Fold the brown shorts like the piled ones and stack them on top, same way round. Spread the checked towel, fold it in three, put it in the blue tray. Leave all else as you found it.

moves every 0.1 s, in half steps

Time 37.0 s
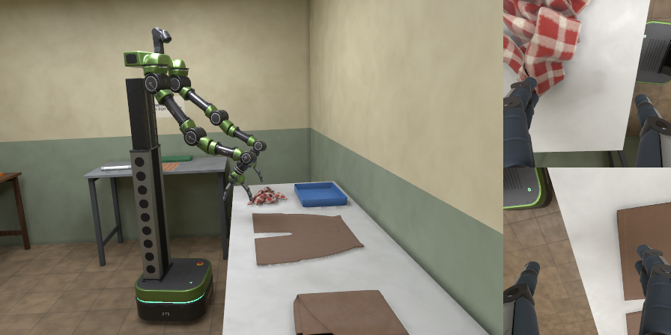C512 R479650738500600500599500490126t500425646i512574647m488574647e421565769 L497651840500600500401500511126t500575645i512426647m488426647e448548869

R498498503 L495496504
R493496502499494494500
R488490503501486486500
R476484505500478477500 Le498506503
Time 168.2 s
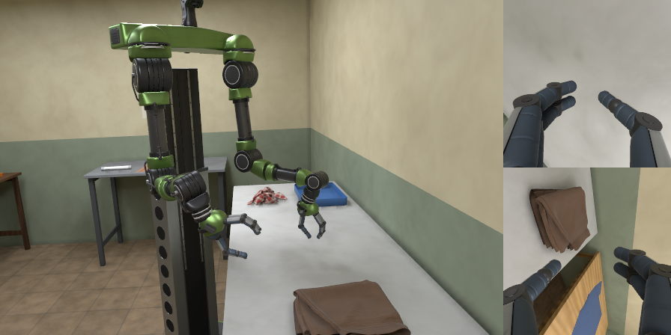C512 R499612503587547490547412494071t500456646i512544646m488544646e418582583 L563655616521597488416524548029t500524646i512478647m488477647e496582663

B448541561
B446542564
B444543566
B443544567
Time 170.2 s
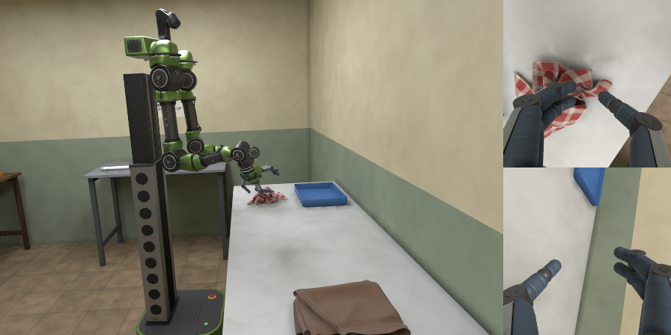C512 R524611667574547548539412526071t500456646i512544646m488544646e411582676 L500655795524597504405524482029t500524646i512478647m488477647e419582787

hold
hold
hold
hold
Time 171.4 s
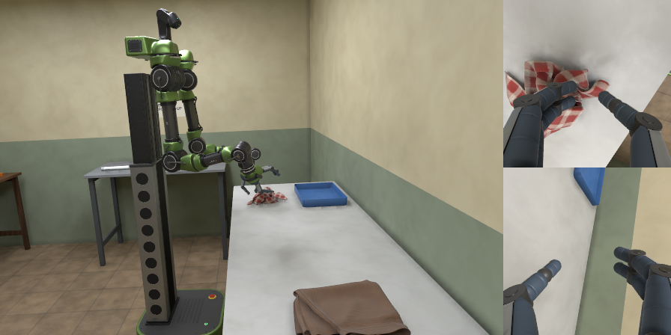C512 R524612666574547549540412526071t500456646i512544646m488544646e410582676 L498658795519598504404519481029t500524646i512478647m488477647e421582787

L478538509497498510500m500501500
L477542507498498509500
L476544509498496509500
L477542507498498509500
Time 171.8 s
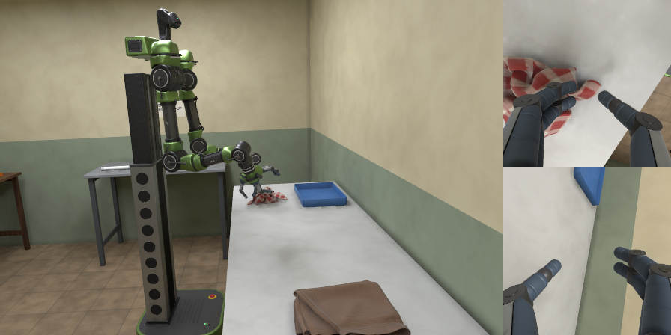C512 R524612666573547549540412526071t500456646i512544646m488544646e410582676 L495664796514599503403514480029t500524646i512478647m488478647e423581788

L480540507497498510500t500499500i500501500
L484534505500498510500
L489530504498498509500
L493524502500498507500
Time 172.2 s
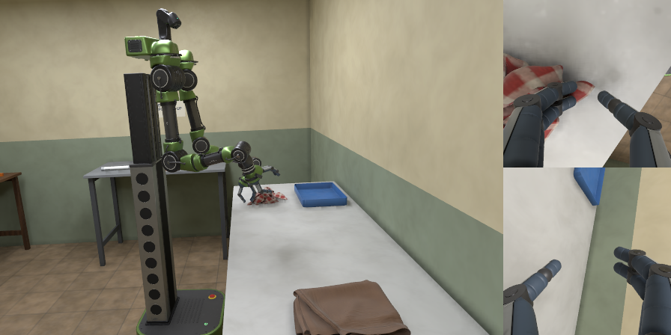C512 R524612666574547548540412526071t500456646i512544646m488544646e410582676 L492672797507600502403507478027t500523646i512478647m488478647e427581788

L496520502
L497516500
L497516500
L498512499
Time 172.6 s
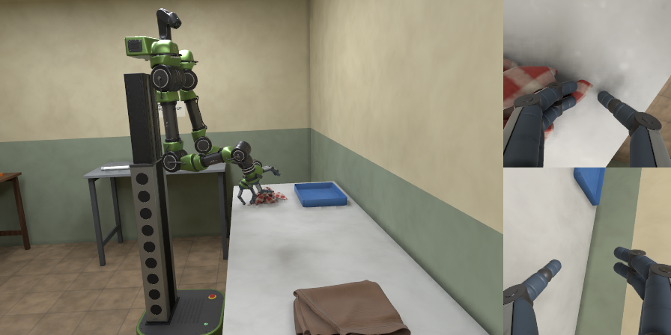C512 R524612666573547549540412526071t500456646i512544646m488544646e410582676 L491675797505600501403505477027t500523646i512478647m488478647e429581789

hold
L500506500
hold
L502506501t500497499i500503499m500503499
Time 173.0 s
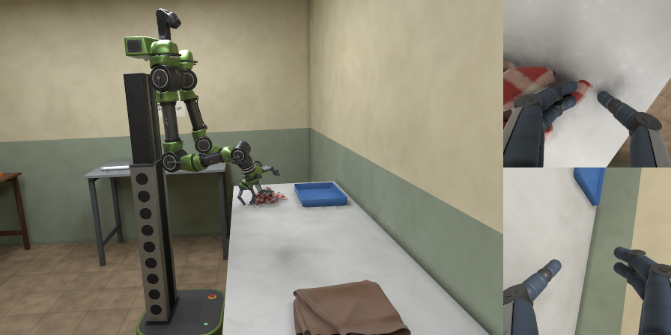C512 R524612666574547549540412526071t500456646i512544646m488544646e411582676 L491676797505600501403505478027t500522645i512478647m488478647e430580789

L503506502500500497500t500491497i500508498m500507498
L504506501t500482493i500514495m500514495
L504504501501500496500t500481493i500515495m500515495
L502502501t500481491i500516494m500516494
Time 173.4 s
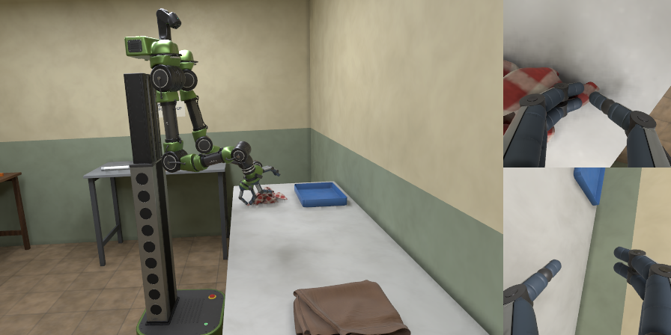C512 R524612666573547549540412526071t500456646i512544646m488544646e411582676 L492677797506600501403506478001t500508640i512490643m488489643e430580789

L502498501501500496500t500488495m500512496
L503498502t500512507i500492505m500492505
L504498501501500496500t500506505i500497503m500496503
L504498501t500510507i500493505m500494505
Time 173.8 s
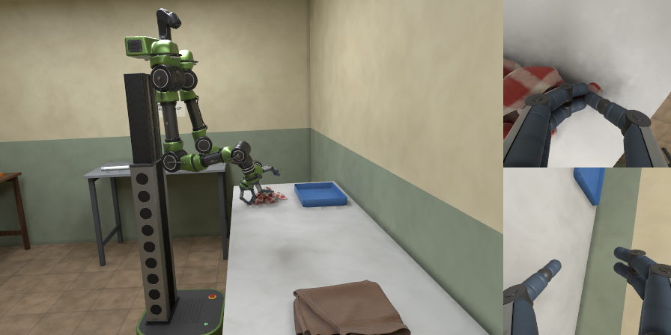C512 R524612666574547549540412526071t500456646i512544646m488544646e410582676 L493677798508600502403508478000t500507641i512492644m488492644e430580789

L504500501501500496500t500500501i500501500m500501501
Lt500489495i500510496m500510497
Lt500479488i500519491m500518492
Lt500483490i500515493m500515493
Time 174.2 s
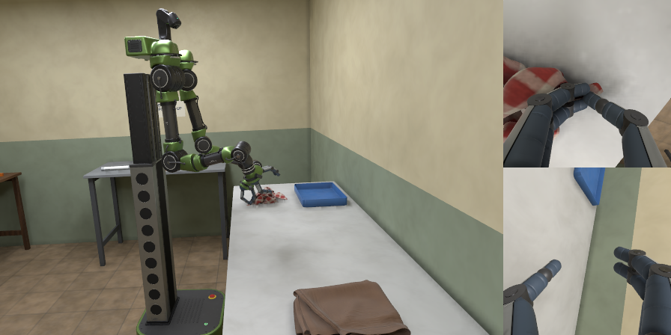C512 R524612666574547549540412526071t500456646i512544646m488544646e411582676 L494677798509600502403510478000t500504641i512495643m488495644e429580789

Lt500489495i500510496m500510496
Lt500489494i500511495m500510495
Lt500486493i500513494m500513494
Lt500485491i500514493m500514493
Lt500485491i500514493
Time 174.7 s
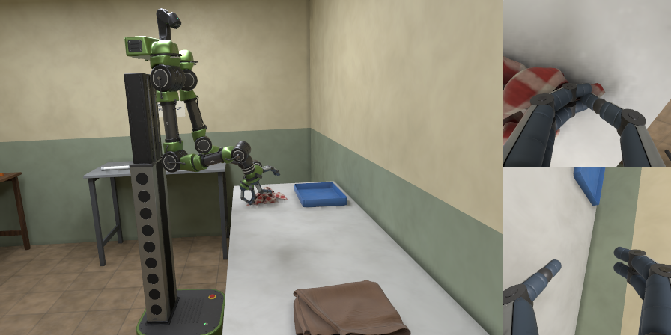C512 R524612666574547549540412526071t500456646i512544646m488544646e410582676 L494677798510600502403510478000t500500640i512497643m488497643e429580789

Lt500485491i500515493m500514493
hold
Lm500514492
Lt500484490i500515492m500515492
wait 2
L500496500501494498500t500487492i500513493m500512493
L500492500501490498500t500497499i500503498m500503498
L500488500500486500500t500510504i500493502m500493502
